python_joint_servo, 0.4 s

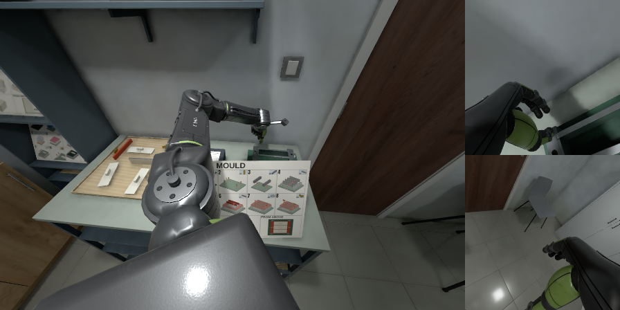R joints 129 92 -83 125 -85 97 -147, 330 -379 1211, 0 0 -100, 100 1 0, 96, tips 15 -12 123, 21 106 124, 4 106 125, -13 107 122, -28 104 102. L joints 95 76 -119 77 55 -51 83, 476 636 909, 5 1 -100, -48 -88 -3, 23, tips 15 -28 125, 24 -66 125, 6 -65 125, -10 -40 66, -21 -39 60. Torso joints 458. Base. Head 66 43. Camera 55 76 1433, 30 67 -68, 91 -41 0
right.servo_j([2.246, 1.613, -1.450, 2.185, -1.482, 1.687, -2.569])
right.gripper.move(0.096)
right.move_thumb(0.015, -0.012, 0.123)
right.move_index(0.021, 0.106, 0.124)
right.move_middle(0.004, 0.106, 0.125)
right.move_ring(-0.013, 0.107, 0.122)
right.move_little(-0.028, 0.104, 0.102)
left.servo_j([1.651, 1.334, -2.073, 1.340, 0.953, -0.897, 1.456])
left.gripper.move(0.023)
left.move_thumb(0.015, -0.028, 0.125)
left.move_index(0.024, -0.066, 0.125)
left.move_middle(0.006, -0.065, 0.125)
left.move_ring(-0.010, -0.040, 0.066)
left.move_little(-0.021, -0.039, 0.060)
torso.move(0.458)
base.move(0.000, 0.000, 0.000)
head.move(1.150, 0.752)

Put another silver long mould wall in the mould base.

right.servo_j([2.245, 1.611, -1.451, 2.184, -1.483, 1.686, -2.569])
left.servo_j([1.646, 1.558, -2.035, 1.356, 0.991, -0.811, 1.228])
